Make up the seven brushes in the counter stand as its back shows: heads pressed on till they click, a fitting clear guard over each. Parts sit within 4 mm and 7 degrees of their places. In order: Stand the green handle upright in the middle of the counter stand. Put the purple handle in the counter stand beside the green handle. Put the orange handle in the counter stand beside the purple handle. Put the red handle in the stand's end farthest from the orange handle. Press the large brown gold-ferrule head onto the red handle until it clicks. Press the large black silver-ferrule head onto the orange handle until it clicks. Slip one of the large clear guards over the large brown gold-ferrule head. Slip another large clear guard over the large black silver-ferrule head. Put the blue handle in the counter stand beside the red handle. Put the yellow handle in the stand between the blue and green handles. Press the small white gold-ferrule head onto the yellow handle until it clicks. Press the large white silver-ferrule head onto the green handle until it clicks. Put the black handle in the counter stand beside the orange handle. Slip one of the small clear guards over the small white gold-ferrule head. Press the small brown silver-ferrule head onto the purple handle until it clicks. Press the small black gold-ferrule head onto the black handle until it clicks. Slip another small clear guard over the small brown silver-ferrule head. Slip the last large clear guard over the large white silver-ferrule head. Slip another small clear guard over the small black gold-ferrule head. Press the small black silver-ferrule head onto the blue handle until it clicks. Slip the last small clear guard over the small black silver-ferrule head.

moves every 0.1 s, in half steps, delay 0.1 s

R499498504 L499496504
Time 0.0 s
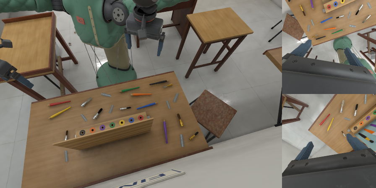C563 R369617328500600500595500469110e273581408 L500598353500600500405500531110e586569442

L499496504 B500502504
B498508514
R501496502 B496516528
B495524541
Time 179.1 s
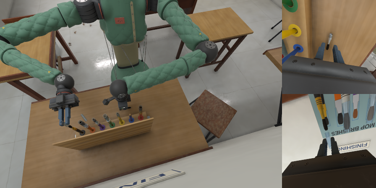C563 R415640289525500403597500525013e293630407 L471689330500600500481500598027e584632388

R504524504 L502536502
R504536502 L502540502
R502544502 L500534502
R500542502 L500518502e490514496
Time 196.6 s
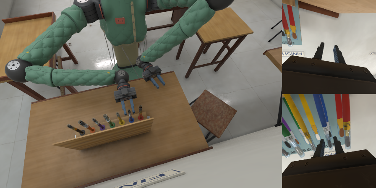C563 R483655307525499403597499525029e346633359 L527667353550496413587499550032e572566400

R496498524
R491494542e490506504
R477490558e480502510
R465484569e468496517
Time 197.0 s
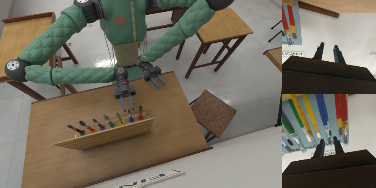C563 R481655313525500403597500525029e344633359 L527667352550496413587499550032e572566400

R441482561e443498533
R419482543e415498552
R402486528e401498568
R398490520e399498578
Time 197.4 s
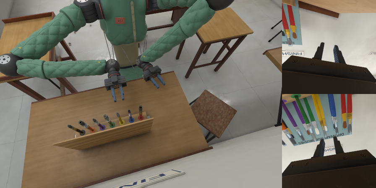C563 R467652324525500403597500525029e332632367 L526667353550496413587499550032e571566399

R406490514e409494578
R426492511
R454492509
R478496504
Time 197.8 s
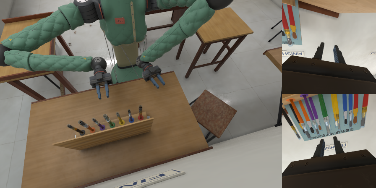C563 R448650327525500403597500525029e312631383 L527667353550496413587499550032e572566400

hold
hold
R502496504
hold
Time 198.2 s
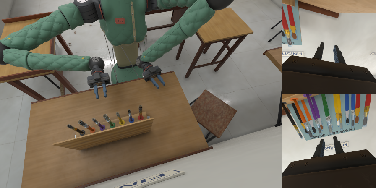C563 R447650326525500403597500525029e309631386 L527667352550496413587499550032e572566400

hold
hold
hold
hold
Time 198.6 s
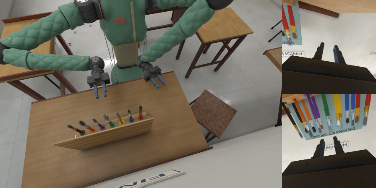C563 R447650327525500403597500525029e309631386 L526667353550496413587499550032e572566400

hold
hold
hold
hold
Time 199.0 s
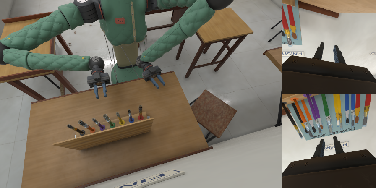C563 R447650327525500403597500525029e309631386 L527667353550496413587499550032e572566400

done
